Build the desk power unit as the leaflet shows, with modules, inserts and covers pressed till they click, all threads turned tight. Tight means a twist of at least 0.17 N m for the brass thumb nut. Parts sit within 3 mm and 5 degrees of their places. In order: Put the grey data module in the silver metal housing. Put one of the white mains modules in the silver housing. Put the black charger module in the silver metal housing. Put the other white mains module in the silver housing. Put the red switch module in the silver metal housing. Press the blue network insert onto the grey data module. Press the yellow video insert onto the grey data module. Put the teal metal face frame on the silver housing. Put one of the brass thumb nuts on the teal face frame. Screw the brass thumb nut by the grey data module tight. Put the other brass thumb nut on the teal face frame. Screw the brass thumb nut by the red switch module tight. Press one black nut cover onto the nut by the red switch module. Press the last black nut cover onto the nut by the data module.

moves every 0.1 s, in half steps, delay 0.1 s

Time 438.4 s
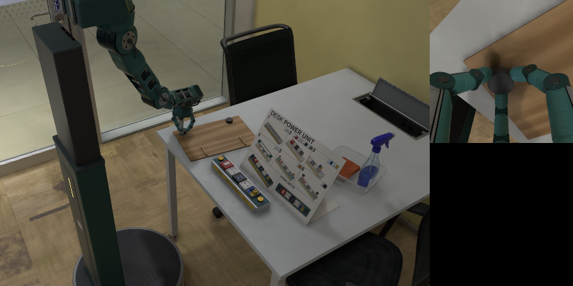C539 R468821681500600500581500441028t500478651i518511652m480512652e445738623

R530446476509506492500
R555460458517510486500
R573476441523514480500
R581486427524516476500
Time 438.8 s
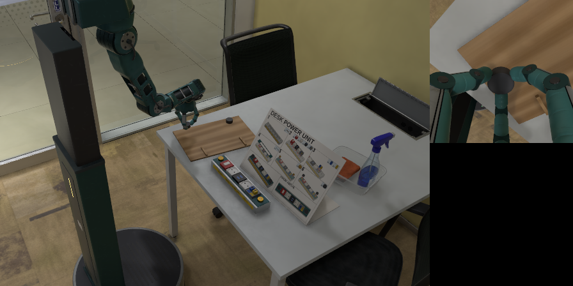C539 R475810677506600507578500438028t500478651i518511652m480512652e441742613

R580486422520518477500
R577486419512518481500
R572488415504518487500
R567488412495518494500
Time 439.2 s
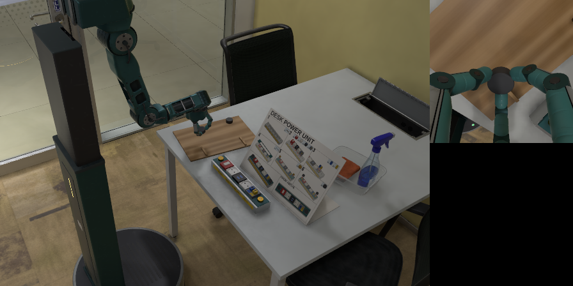C539 R493807661523595520570499428028t500478651i518511652m480512652e436745601

R564488407490518505500
R560488406487518515500
R554490406483518522500
R544498413484514526500
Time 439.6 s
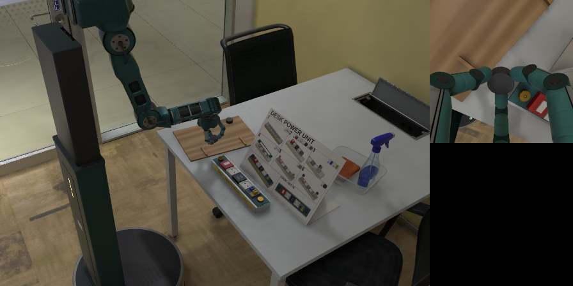C539 R506804641522597513560497420028t500478651i518511652m480512652e441744599

R534510429485512529500
R520522456489508524500
R508524480492504519500
R499516496t500518491i476487485
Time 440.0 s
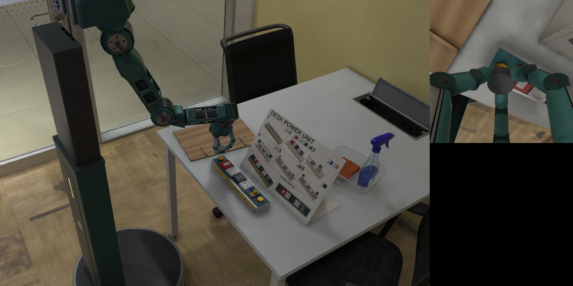C539 R513806626504600502553499415028t500478651i518511652m480512652e456740598

R500504500
R497500501498500499500
hold
hold
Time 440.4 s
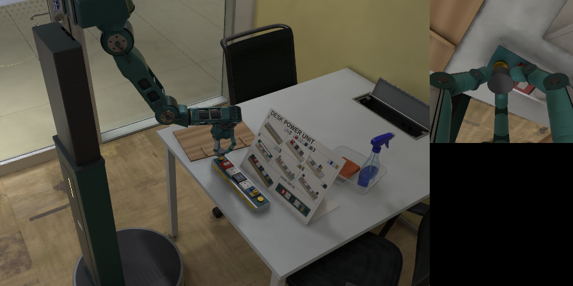C539 R513808625500600500553500415028t500478651i518511652m480512652e458738599

hold
R500504500
R500510500e502508501
R500510500e502510501
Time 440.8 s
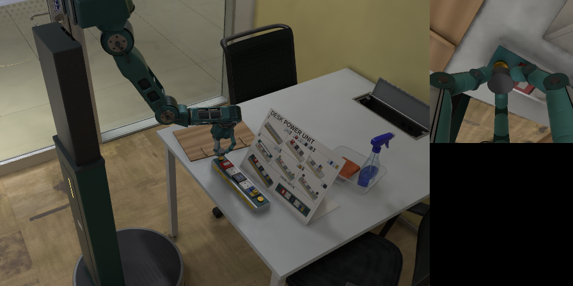C539 R513808625500600500553500415028t500478651i518511652m480512652e458738599

Re502508501
Ri476487486m526484484
Ri476487486m526484484
Ri475487486m526484484
Ri475487486m526484484
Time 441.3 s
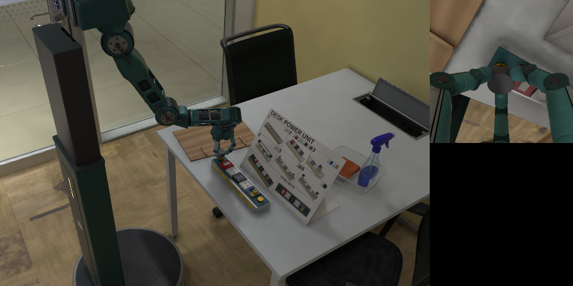C539 R513810625500600500553500415028t500478651i518511652m480512652e458740599

R500502500i475487486m526484484
R500506500i475487485m526484483
R500510500i475487485m526484483
R500514500500498500500i475487485m526484483
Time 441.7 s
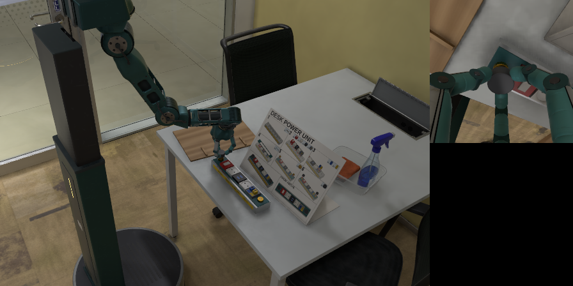C539 R513810625500600500553500415028t500478651i518511652m480512652e458740599

R500516500i475487485m525484484
R500512500i475487485m525484484
R500506500498500499500i475487485m525484484
Ri475487485m525484484
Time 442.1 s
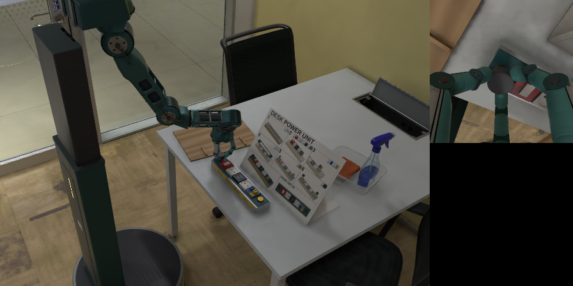C539 R513813625500600500553500415028t500478651i518511652m480512652e459739599

Ri475487485m525484484
Ri475487485m525484484
Rt500518492i475487485m525484484
R500502500i475488485m525484484
Ri475488485m525484484
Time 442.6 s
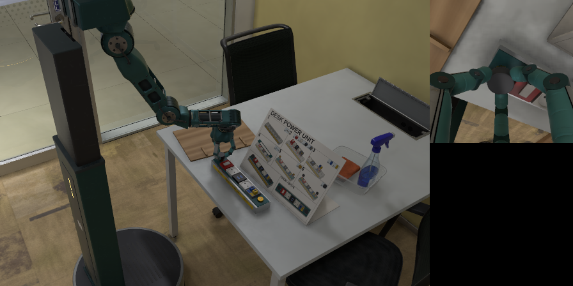C539 R513813625500600499553499415028t500478651i518511652m480512652e459739599

R499504502i475488485m525484484
R499506502i475488485m525484484
R500508500i475488485m525484484
R500508500i475488485m525484484
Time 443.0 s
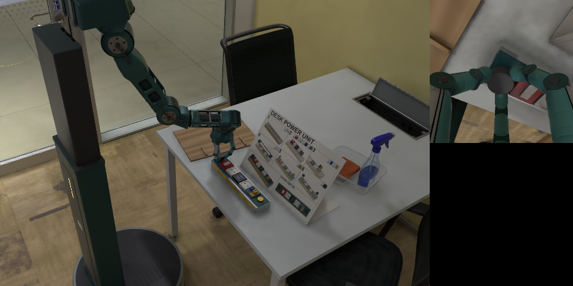C539 R513815626500600499553499415028t500478651i518511652m480512652e460739599

R500506500i475488485m525484484
Ri475488485m525484484
Ri475488485m525484484
Ri475488485m525484484
Ri475488485m525484484
R500502500t500524487i469484479m532480477
R500506500t500526486i467483477m533480475
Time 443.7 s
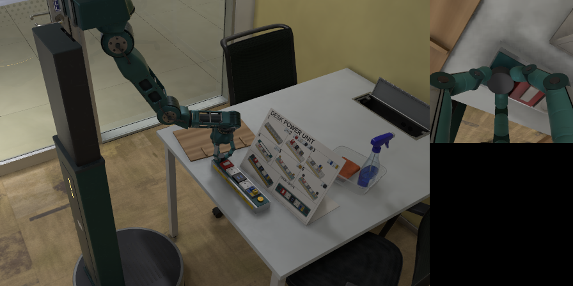C539 R513816626500600499553499415028t500478651i518511652m480512652e460739599

R500508500i467483477m533479475
R500508500i467483477m533479475
R500510500i467483477m533479475
R500512500i467483477m533479475
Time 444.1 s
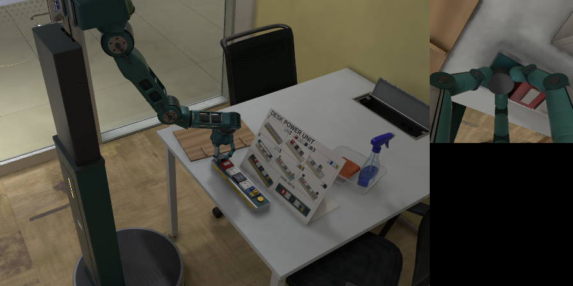C539 R513817625500600499553499415027t500478651i518510651m480512651e460739600

R500514500i467483477m533479475
R500518500i467483477m533479475
R500520500i467483477m533479475
Rt500526486i467481476m533481477
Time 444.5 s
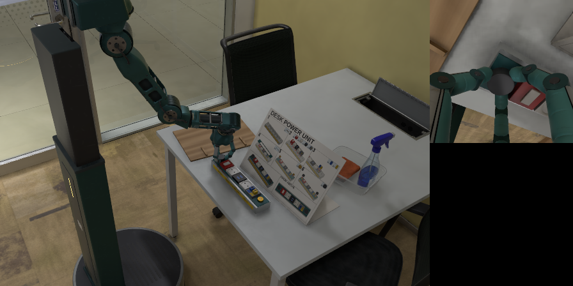C539 R513817625501600499553499415027t500478651i518510651m480512651e461738600

hold
hold
R504502501
hold
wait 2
